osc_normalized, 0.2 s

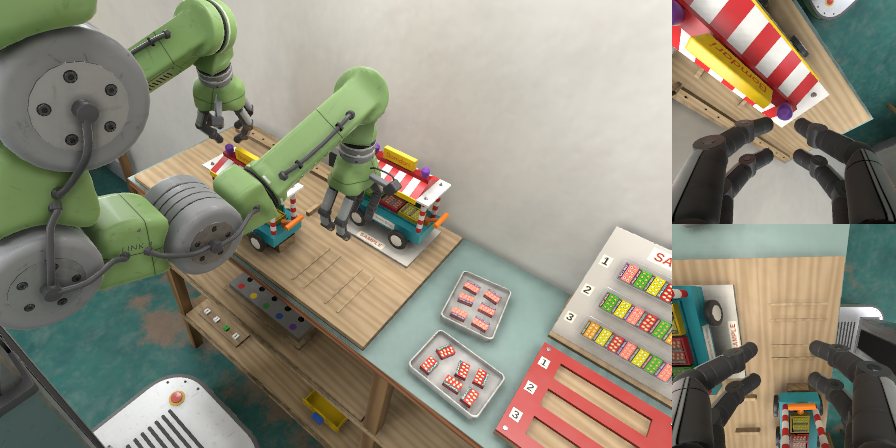R 463 -221 168, 0 1 -100, -100 -3 0, 51, tips 19 -33 146, 18 33 147, -18 34 147, -18 -33 147. L 436 90 236, 23 25 -94, -73 68 1, 20, tips 18 17 147, 18 -19 146, -18 -18 146, -18 18 147. Base. Camera -24 -585 732, 56 46 -69, 66 -75 4

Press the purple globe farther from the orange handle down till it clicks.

[0.000, 0.000, 0.000, 0.000, 0.000, 0.000, 0.20, 0.000, 0.000, 0.000, 0.000, 0.000, 0.000, 0.000, 0.000, 0.000, 0.000, 0.000, 0.000, 0.003, 0.001, -0.003, -0.037, 0.023, 0.000, 0.79, 0.000, -0.022, 0.000, 0.000, 0.015, 0.000, 0.000, 0.014, 0.000, 0.000, -0.017, 0.001, 0.000, 0.000, 0.000]
